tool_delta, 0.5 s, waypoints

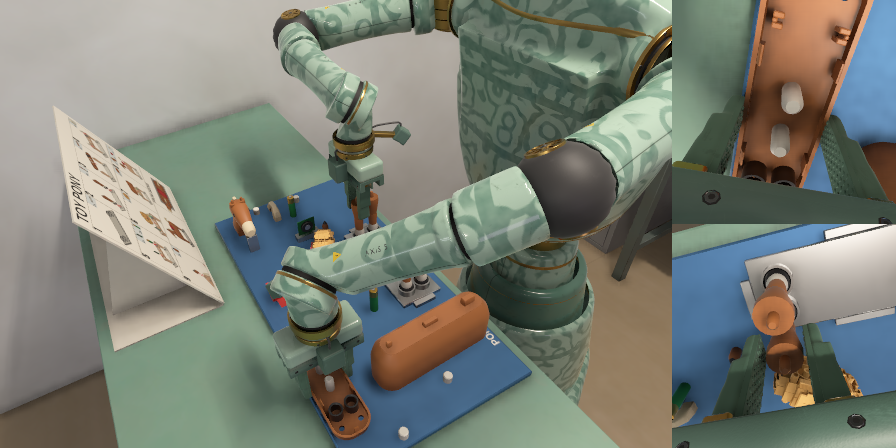R -5 558 709, 0 100 0, 47 0 -88, 29. L -66 631 403, 0 100 0, 88 -1 47, 57. Base. Camera 657, -5 64 76, 100 8 0

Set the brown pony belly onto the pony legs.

R483476455500500514500 L501501469500500517490
